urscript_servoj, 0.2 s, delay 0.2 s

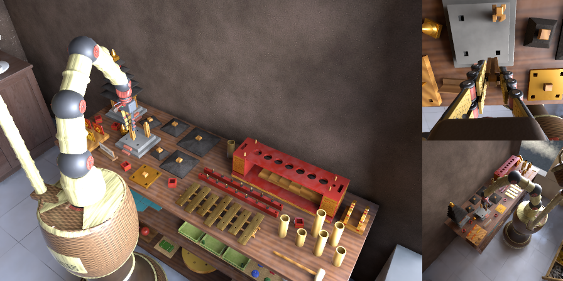R joints -13 20 30 95 1 35 24, 562 128 180, -1 1 -100, -21 -98 -1, 21. Torso joints 244. Base. Camera -657 -854 1422, 68 29 -67, 37 -93 -2
servoj([-0.2300, 0.3450, 0.5310, 1.6611, 0.0203, 0.6030, 0.4233])
rq_move(215)
set_torso([0.244])
set_base([0.000, 0.000, 0.0000])

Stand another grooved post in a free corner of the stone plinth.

servoj([-0.2084, 0.3905, 0.5535, 1.6414, -0.0022, 0.5541, 0.4296])
rq_move(232)
set_base([0.000, 0.000, -0.0002])
